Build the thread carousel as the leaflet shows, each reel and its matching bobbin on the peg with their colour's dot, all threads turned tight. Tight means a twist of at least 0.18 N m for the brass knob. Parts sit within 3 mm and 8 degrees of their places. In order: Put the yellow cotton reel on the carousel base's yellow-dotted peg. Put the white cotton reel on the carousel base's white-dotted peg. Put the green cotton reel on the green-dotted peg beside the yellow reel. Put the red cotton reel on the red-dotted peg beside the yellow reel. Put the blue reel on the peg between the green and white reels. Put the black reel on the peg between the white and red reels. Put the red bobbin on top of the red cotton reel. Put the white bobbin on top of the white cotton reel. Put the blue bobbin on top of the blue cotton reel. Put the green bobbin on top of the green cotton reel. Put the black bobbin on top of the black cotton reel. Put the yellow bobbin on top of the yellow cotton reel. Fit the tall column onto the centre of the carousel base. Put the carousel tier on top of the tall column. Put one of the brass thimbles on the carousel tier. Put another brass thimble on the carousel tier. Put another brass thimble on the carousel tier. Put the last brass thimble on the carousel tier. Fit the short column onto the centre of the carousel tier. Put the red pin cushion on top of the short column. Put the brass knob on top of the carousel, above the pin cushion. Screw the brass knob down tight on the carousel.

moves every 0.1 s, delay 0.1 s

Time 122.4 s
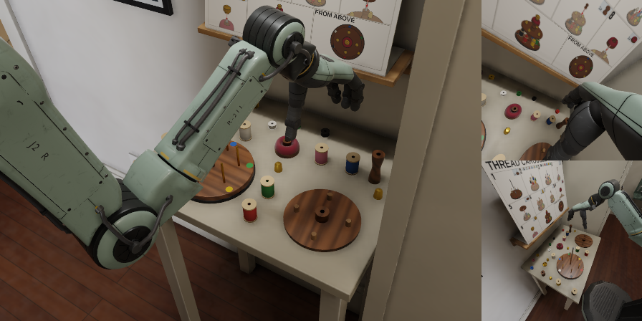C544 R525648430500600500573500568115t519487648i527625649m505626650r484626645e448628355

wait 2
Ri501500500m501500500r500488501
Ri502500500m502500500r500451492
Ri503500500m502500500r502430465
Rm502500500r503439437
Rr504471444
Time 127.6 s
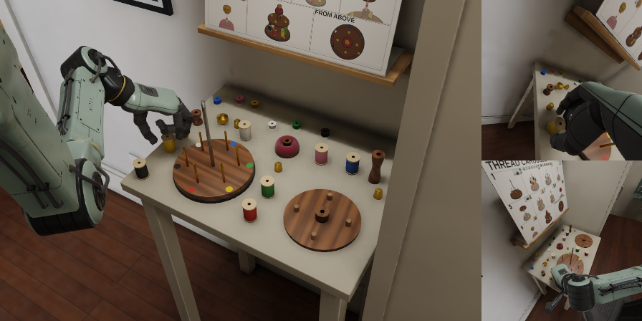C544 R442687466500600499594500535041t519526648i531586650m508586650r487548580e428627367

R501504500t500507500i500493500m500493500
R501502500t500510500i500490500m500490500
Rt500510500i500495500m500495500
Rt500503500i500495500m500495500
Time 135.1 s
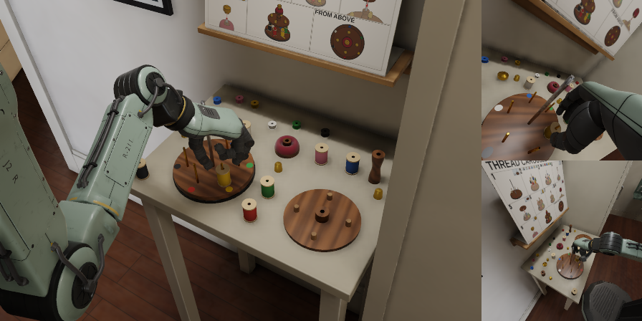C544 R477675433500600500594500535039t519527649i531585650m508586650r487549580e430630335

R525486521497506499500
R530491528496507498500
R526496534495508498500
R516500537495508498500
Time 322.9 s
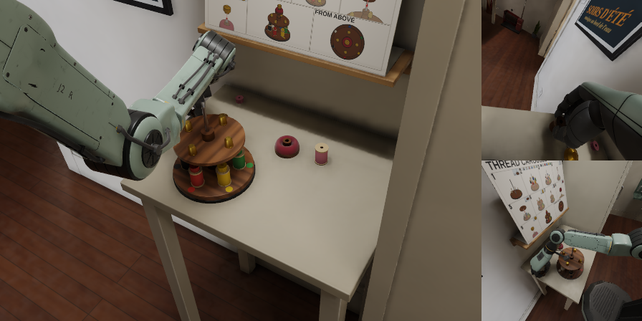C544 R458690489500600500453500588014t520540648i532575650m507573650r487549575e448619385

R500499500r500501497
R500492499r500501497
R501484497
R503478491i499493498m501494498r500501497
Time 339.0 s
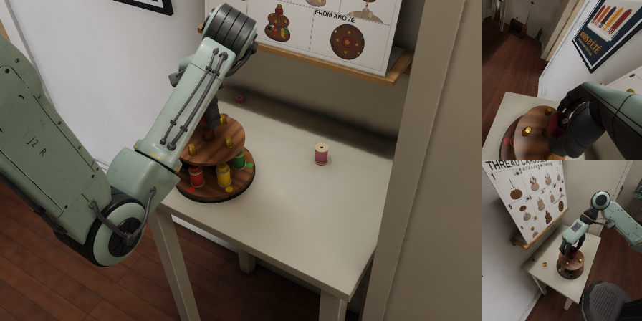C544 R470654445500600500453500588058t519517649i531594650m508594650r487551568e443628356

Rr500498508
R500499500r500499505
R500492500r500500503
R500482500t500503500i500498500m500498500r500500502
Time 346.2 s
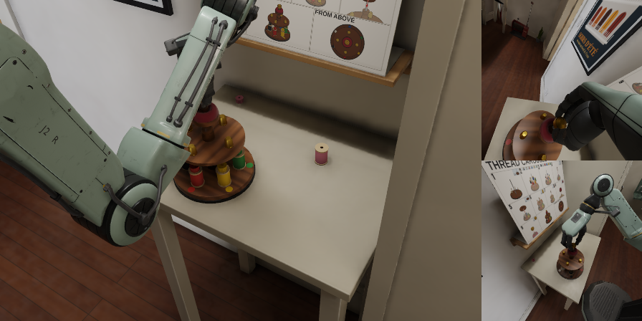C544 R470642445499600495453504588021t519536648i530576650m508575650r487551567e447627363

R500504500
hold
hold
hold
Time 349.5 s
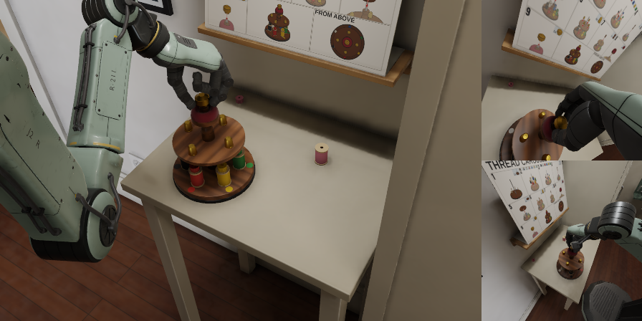C544 R470646445500600499592500540026t519534649i531579650m508579650r487551567e434629356

R500499499501463500500i500503500m500504500
R501500500501465500500m500501500r500499503
R501500500501466500500r500499506
R501500500501466500500t501499500r500499506
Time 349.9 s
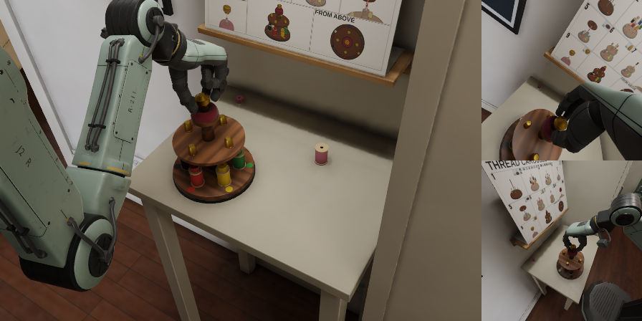C544 R470646445500600499557501582032t519531649i531582650m508583650r487551569e434630347

R501500499501466501500r500499507
R501499500500466501500r500499506
R501500500500464500500r500499505
R501500500500463500500r500499503
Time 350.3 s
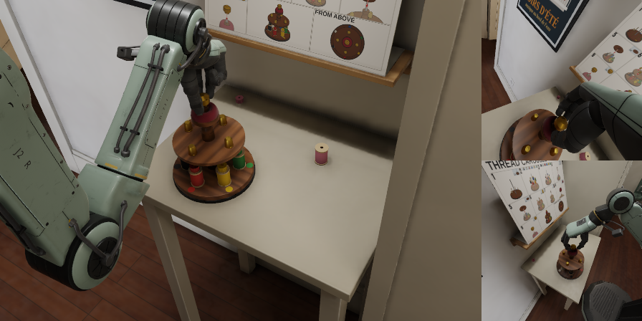C544 R470646445501600500507500600032t520531649i531582650m508582650r487549577e435630348

R501500500500462501500
R501500501500461501500t500502500i500496500m500497500r500500501
R502500501499462501500t500505500i500494500m500495500
R501499500499468501500i500494500m500495500
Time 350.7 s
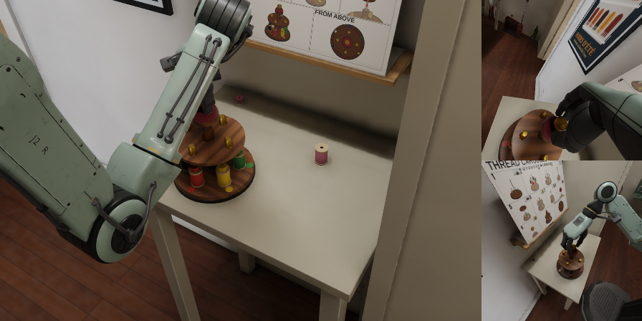C544 R470646445501600501450500587030t520531649i531580650m508581650r487548580e443628357

R501499500500483501500t500504500i500496500m500495500
R500500500500495500500t500499500i500498500m500499500
Rt500504499i499497499m500499499r500500499
Rt500508498i499495498m500497498r500500496
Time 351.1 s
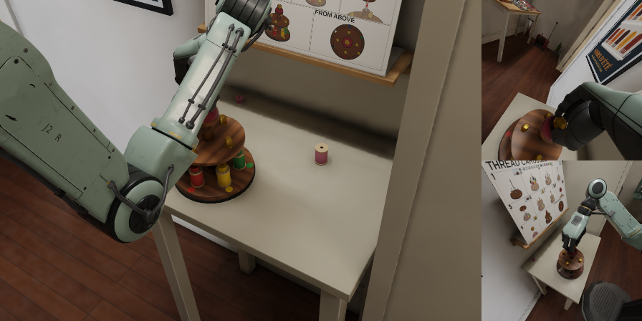C544 R470646445500600501432500573024t520534649i531576651m508577650r487549580e449626364

R500500500499507500500t500507499i499497499m500497499
R500500500499523500500t500507499i499496499m500496499r500500496
R500500499500535500500r500500497
R499500499501540500500t501507498r500500497
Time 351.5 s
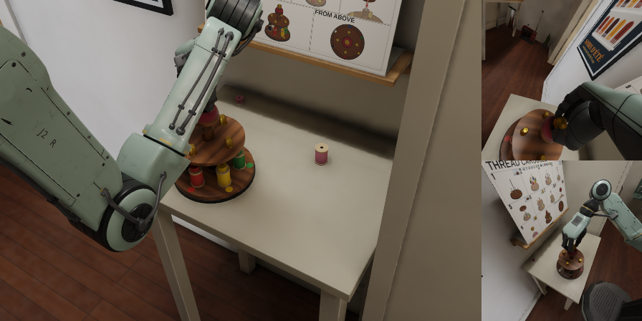C544 R470646445500600499451501587022t519535649i531576650m508577650r487549575e446627361

R499500499501540500500t501508498i499495499r500500497
R499500500500539500500t502509498m500495498r500501497
R499500500500537500500r500501497
R499500500500535499500r500501497
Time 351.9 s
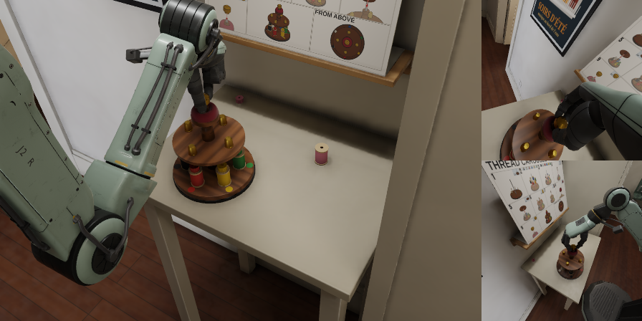C544 R470646445499600500509501600021t519536648i531575650m508577650r487549571e437630350

R499500500500534499500r500501497
R499500500500534499500
R499500500500534499500
R499500500500534500500r500501499
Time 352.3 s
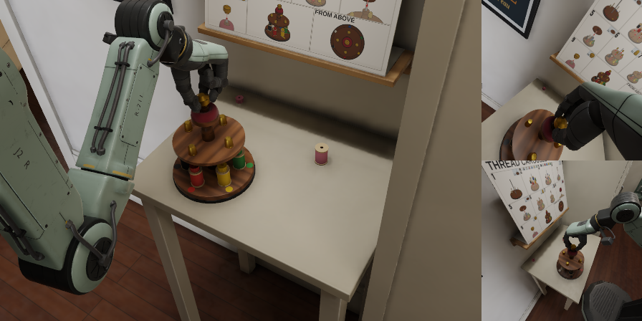C544 R470646445500600500558500581021t519536649i531575650m508577650r487550568e434630346

R499500500500536500500
R499500501499538500500
R499500501499540500500
R499500501499536500500t502506499i500497499m500496499
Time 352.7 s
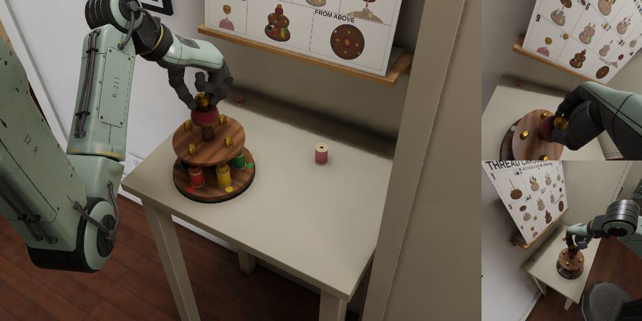C544 R470646445500600501593500537021t519536649i531575650m508577650r487551567e434629352

R499500501499522500500t500501500i500499500m500499500
R499500500499507500500t500499500i500501500m500501500
R499500500499494500500
R499500500499484500500t500499500i500501500m500501500
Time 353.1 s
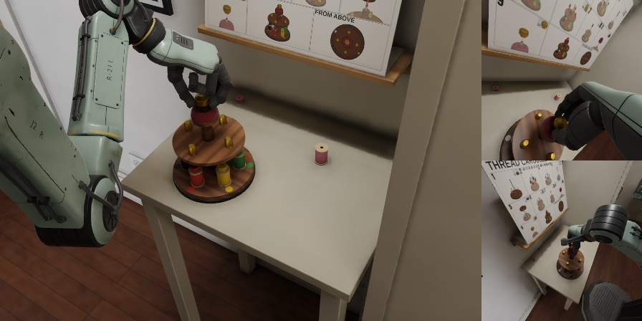C544 R470646445500600501599500512024t519535649i531576650m509579650r487551567e433628361

R500500499500473500500t500499500i500501500
R500500499500464500500t500496500i500504500m500504500
R500500499500462500500t500495500i500505500
R501500499501463500500t500497500
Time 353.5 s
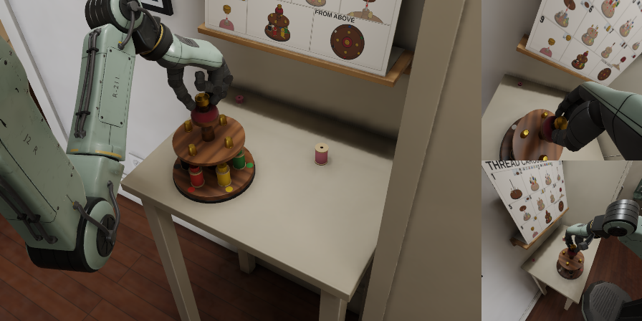C544 R469646445500600499584500554029t519532649i531579650m509581650r487551567e434629352

R501500499501464500500m500500499r500498505
R501500499501465500500t501500500m500499500r500497508
R501500499500466501500r500497508
R501500500500467501500r500499507
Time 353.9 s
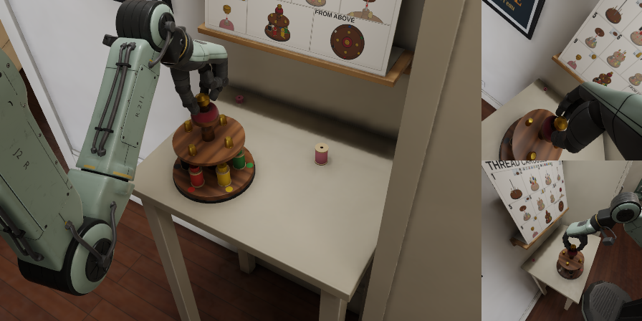C544 R470646445500600500544500590033t519530649i531582651m509582650r487549573e433630345

R501500500501466500500
R501500500500464500500r500501503
R501500500500463500500r500500502
R501500500500462501500r500500501
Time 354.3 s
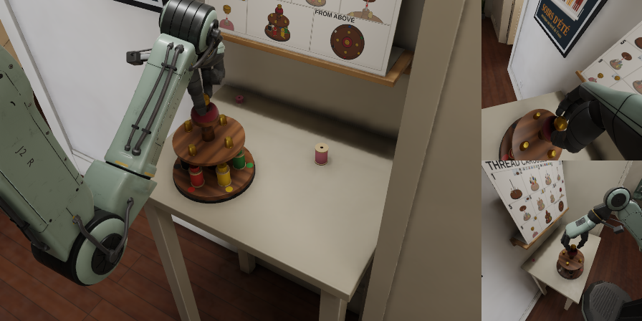C544 R470646445501600500491500600033t519530649i531582651m509582650r487548579e437630350

R501500500500461501500t500503500i500495500m500496500
R501499501499461501500t500505500i500493500m500494500
R501499501499469501500t500505500m500494500
R501500500499484501500t500505500
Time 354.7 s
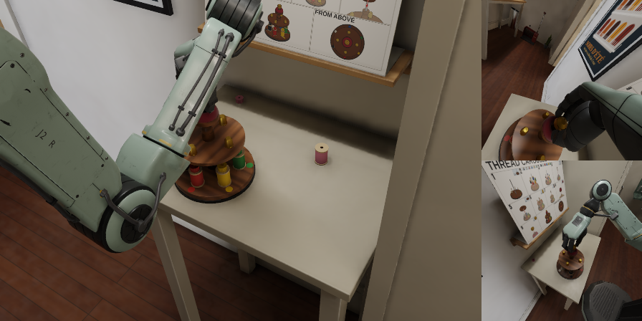C544 R470646445500600501438500579025t520533649i531578651m509578650r487548580e446627360

Rt500502499i499496499m500499499
R500500499500500500500t500505498i499495498m499498498r500500498
Rt501507498i499494498m499496498r500500496
Rt501508498i499494498
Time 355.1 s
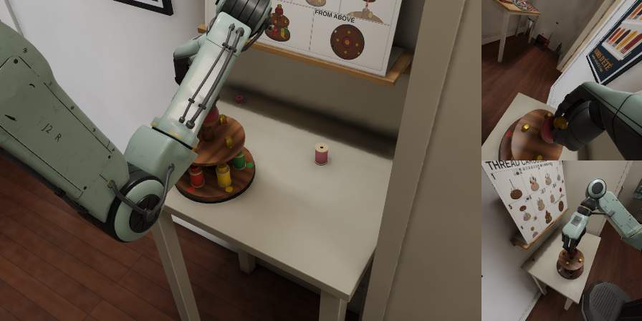C544 R470646445500600501432500573022t519535648i531576650m508576649r487548579e449626364

R500499500499508500500r500500496
R500499499499524500500t501508498i499493498m500496499r500500497
R499499499500537500500r500500497
R499499499501541500500r500501497
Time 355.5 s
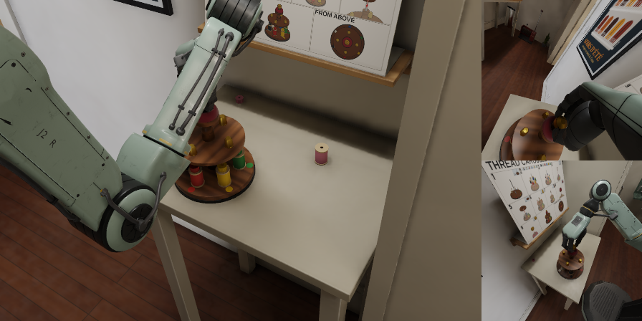C544 R470646445500600499452501588021t519536648i531576650m508575649r487548574e446627361

R499499499501540499500r500501497
R499500499500538499500
R499499500500537500500r500501497
R499499500501535499500
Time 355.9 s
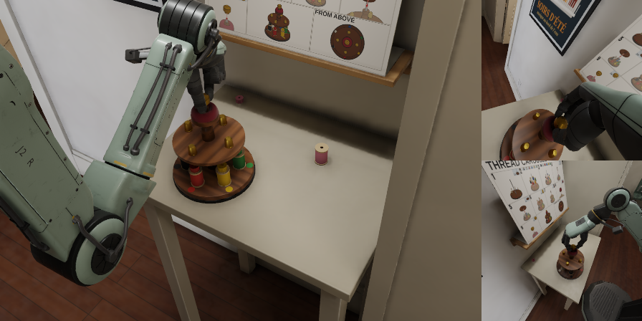C544 R470646445499600499510501599020t519536648i531576650m508575650r487549570e437630349

R499499499501534499500
R499499500500534500500r500502499
R499500500500534500500
R499499500500535499500
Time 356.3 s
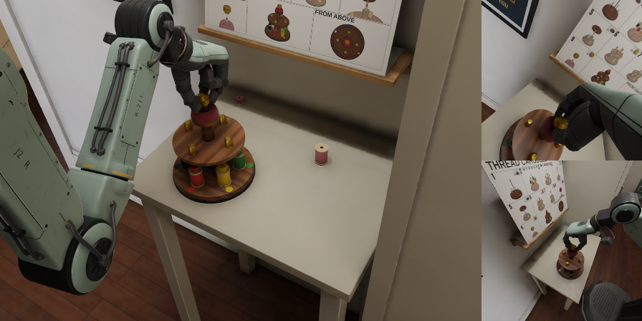C544 R470646445499600500559500581020t519536648i531576650m508575650r487551568e433630346

R498499500499536499500
R499500501499538500500
R499500501500540500500
R499499501500535500500t501505499i499496499m500498499
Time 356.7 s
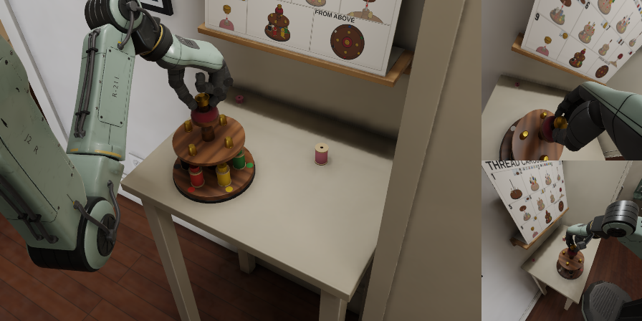C544 R470646445500600501593500536020t519536648i531576650m508575650r487552568e433629353

R499499501499521500500t500501500i500499500m500499500
R499499501499506500500t500499500i500501500m500501500
R499500500499493500500i500501500
R499500500499482500500t501499500i500501500m500501500
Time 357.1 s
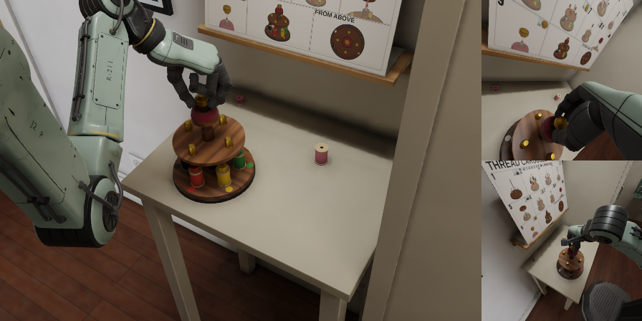C544 R470646445500600501599500512023t518535648i531577650m508577650r487552568e433628361

R500500499500472500500i500501500m500501500
R500500500500465501500t500496500i500504500m500504500
R500500500500462500500t500497500m500504500
R500500499501463500500
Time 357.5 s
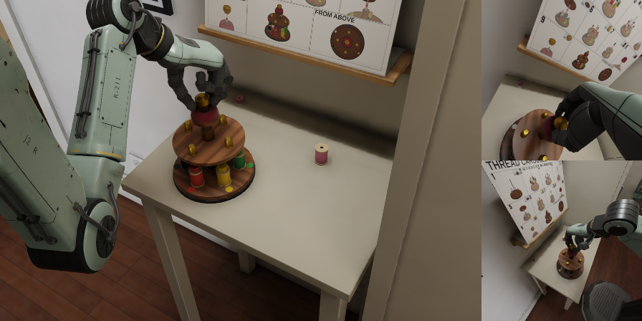C544 R470646445500600499584501555028t519533648i531580650m507580650r487552568e434630352

R500500498501465500500i500502500m500502500r500498505
R501500499501466500500r500497508
R501500499500466500500t501499501i499500500m501500500r500497508
R501500500500466501500r500499506
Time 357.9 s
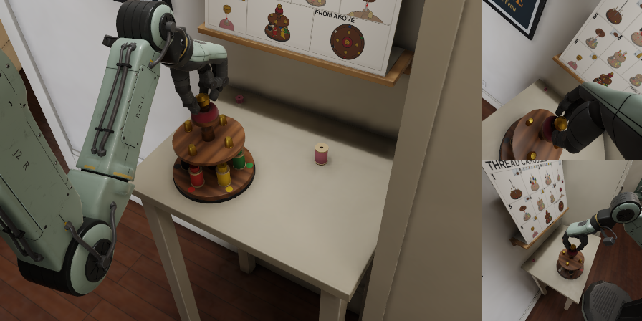C544 R470646445501600500543500590032t519532648i531582650m507582650r487549574e433630345

R501500500500466501500r500500504
R501501500500465500500r500500503
R501500500500463500500
R501500500500462501500
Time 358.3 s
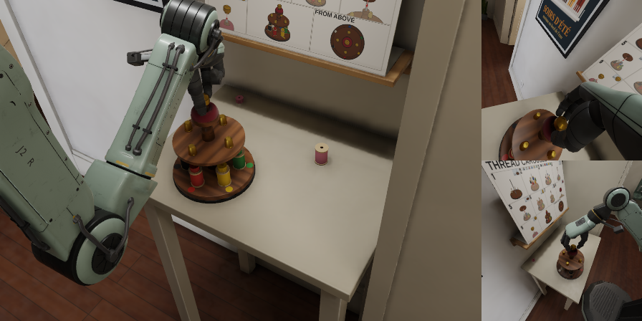C544 R470646445501600500490500600032t519531649i530582650m508582650r487549579e437630350

R502500500499461501500t500505500i500495500m500496500
R502500500499461501500t500506500i500494500m500495500
R501500501499471501500t500506500i500494500m500495500
R500500500499486501500t500503499i500498499m500499499
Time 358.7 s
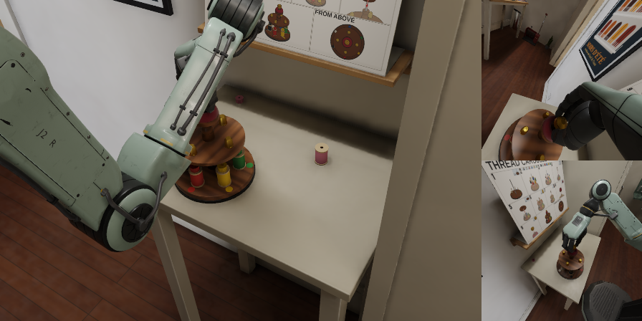C544 R470646445500600501437500578024t520534649i531578651m508578650r487549579e447627361

Rt500506498i500497499m500499499r500500498
Rt501510497i499495498m500497498r500500496
hold
R500500500500510500500i499494499r500500496
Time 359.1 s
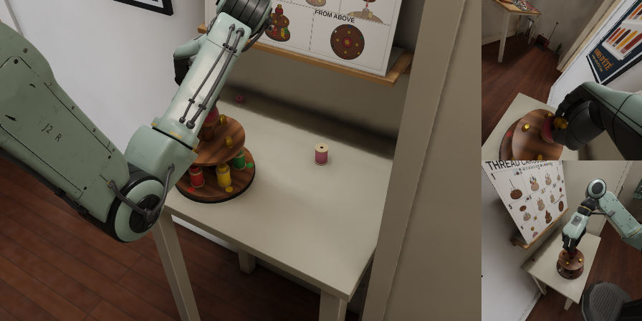C544 R470646445500600500432500573022t519536648i531577650m508577649r487549577e449626364

R499499500500526500500t502507499i500495499r500500497
R499499499500537499500t501506499m499498500r500500497
R499500499500540499500t501507499r500501497
R499500500500540500500t502509498m500497500r500501497
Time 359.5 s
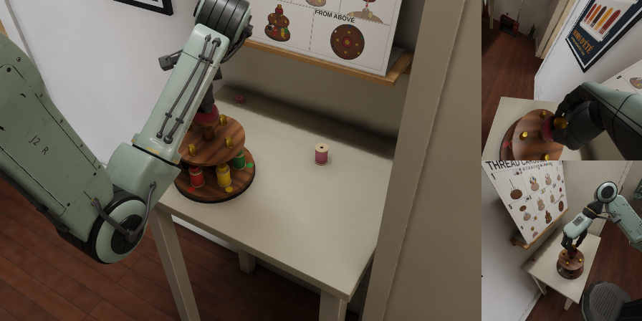C544 R470646445500600500467500595022t519536649i531577650m508577649r487549573e443628357

R499500500501539500500m500496499r500501497
R499500500501537499500t503510497i499495498r500501497
R499500500500535499500
R499500500500534499500r499501498
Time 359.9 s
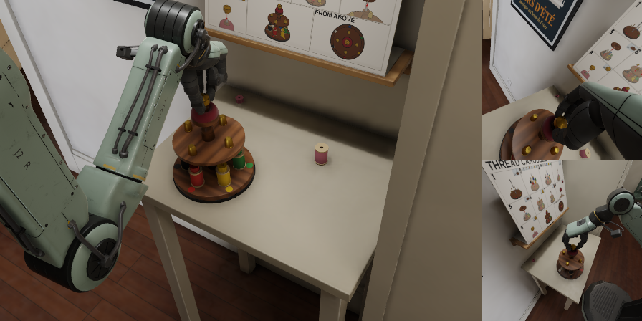C544 R470646445500600500525500597021t518536649i531576650m508576650r487550569e435630347

R499500501500534500500r499501499
R499499501500534500500
R499499501500535499500
R499499501500537499500
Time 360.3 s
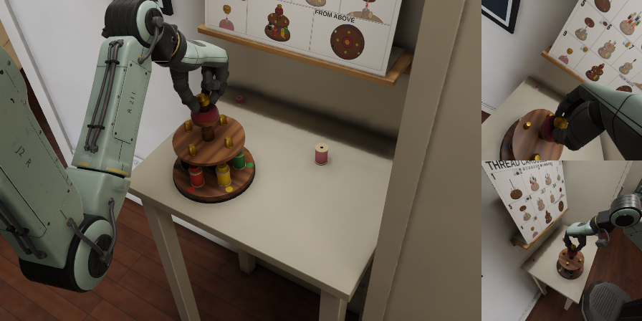C544 R470646445500600500570500571021t519536648i531577650m508576649r486551568e433630346

R499499501500539500500
R499499502499540500500
R499499502499533500500t502505499i499497499m500498499
R499499501499519500500t500501500i500499500m500499500
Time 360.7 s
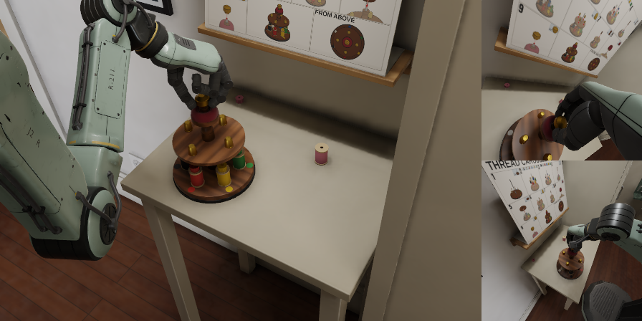C544 R470646445500600501598500521021t519536648i531577650m508576649r486551568e433629357

R500499501499505500500t500499500i500501500m500501500
R500500500500493500500
R500500500500481500500t501499500i500501500m500501500
R500500499500470500500t501499500i500501500m500501500
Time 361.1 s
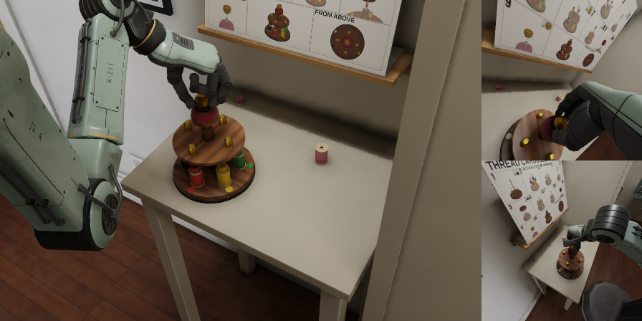C544 R470646445500600500598500520024t518535648i531578650m508578650r486551568e433628360

R500500499500464500500t500497500i500504500m500504500
R500500499500463500500i500503500
R500500499500463500500m500503500
R501500499501465500500t500498500m500501500r500499504
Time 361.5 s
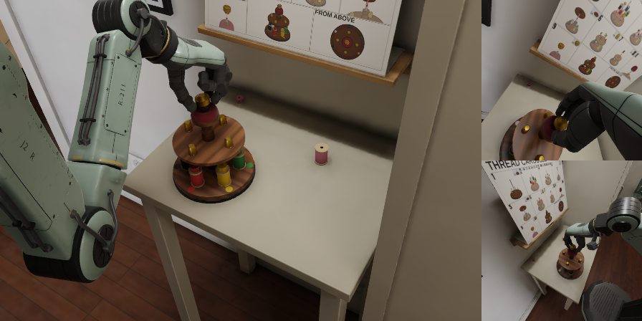C544 R469646445500600499574500567030t518532649i531581650m508581650r486551568e433630349

R501500500501466501500t501499500r500499506
R501500499500466501500t501499500r501499506
R501500500501466500500r501499506
R501500500501466500500r500499506
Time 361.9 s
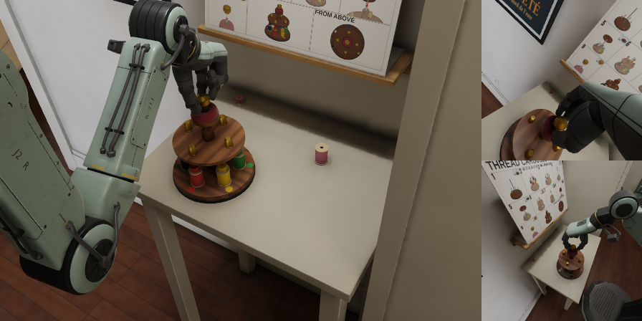C544 R470646445500600500529500596032t519531648i531581650m508582650r486550574e434630346

R501500500500465500500r500499505
R501500500500463501500r500499503
R501501500499462501500
R501500500499461500500t500503500i500496500m500496500
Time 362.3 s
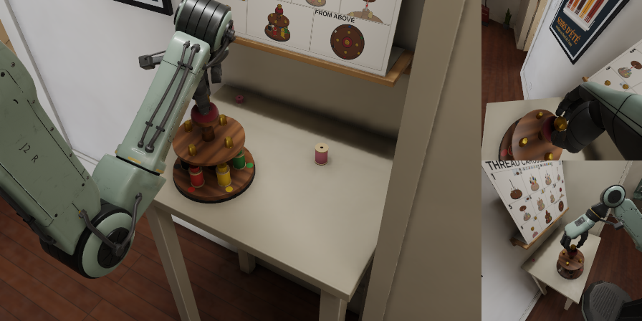C544 R470646445501600501474500597032t519531648i531581650m508582650r487549579e439629352

R501500500499461500500t500504500i500495500m500495500
R501500500499472501500t500504500m500495500
R501499500499488501500t500504500i500496500m500496500
Rt500499500i499499500m500499500
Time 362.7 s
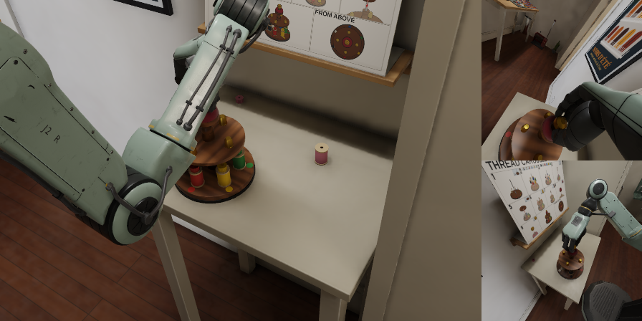C544 R470646445500600501433500574024t520534649i531577650m508577650r487548580e448626363

Rt500504499i499498499m500498499r500500499
Rt501507498i499496498m500497498r500500496
R500500500500511500500t501509498i499495499m500496498
R499500500500528500500r500500496
